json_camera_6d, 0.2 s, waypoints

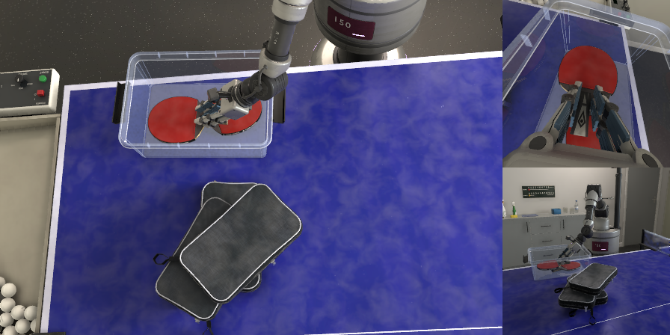R -123 -142 1521, -64 24 73, 4 -94 35, 25. Camera 1441, -10 -35 -93
{"arm": {"position": [-0.123, -0.142, 1.521], "rotation": [-0.765, -0.256, -0.591, 0.043, -0.936, 0.350], "gripper": 0.025}}

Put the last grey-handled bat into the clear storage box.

{"arm": {"position": [-0.121, -0.133, 1.542], "rotation": [-0.762, -0.265, -0.591, 0.048, -0.933, 0.357], "gripper": 0.000}}
